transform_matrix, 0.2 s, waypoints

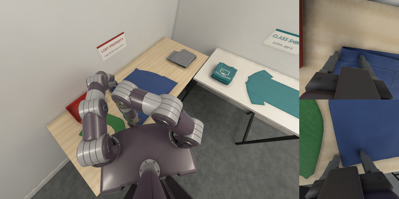R 233 62 778, 0 0 -100, 63 -78 0, 67. L 624 238 778, 20 16 -97, 62 -78 0, 66. Base. Camera 7 -10 1600, 47 -9 -88, -18 -98 0
right matrix: 0.780 0.626 0.000 0.233 0.626 -0.780 0.002 0.062 0.001 -0.001 -1.000 0.778; gripper: 0.067
left matrix: 0.759 0.619 0.199 0.624 0.599 -0.785 0.158 0.238 0.254 -0.001 -0.967 0.778; gripper: 0.066
base: 0.000 0.000 0.000

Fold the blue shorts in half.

right matrix: 0.784 0.620 0.001 0.233 0.620 -0.784 0.008 0.063 0.005 -0.006 -1.000 0.775
left matrix: 0.769 0.608 0.199 0.623 0.589 -0.794 0.149 0.237 0.248 0.002 -0.969 0.776
